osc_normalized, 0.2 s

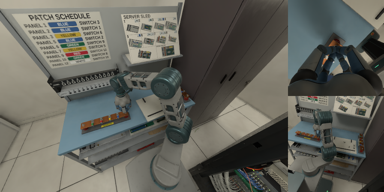R 480 112 94, 0 0 -100, -99 16 0, 3, tips 0 -11 159, 10 0 159, 0 11 158, -11 0 159. Base. Camera 16 134 675, 67 -25 -70, -35 -94 0

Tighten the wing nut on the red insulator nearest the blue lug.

[0.000, 0.002, -0.057, 0.000, 0.002, 0.009, 1.00, 0.000, 0.000, 0.000, 0.000, 0.000, 0.000, 0.000, 0.008, 0.003, 0.000, 0.000, 0.000, 0.000, 0.000, 0.000]
